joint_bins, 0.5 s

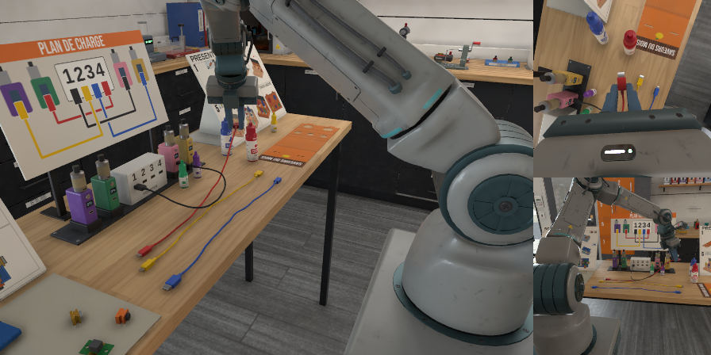R joints -10 51 -60 92 44 44 8, 579 -335 141, 14 -35 -93, -93 -38 0, 15. Torso joints 551. Base. Camera 114 460 427, 39 -82 -42, -90 -43 0

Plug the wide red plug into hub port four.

144 96 180 148 129 98 27 1 128 128 128 128
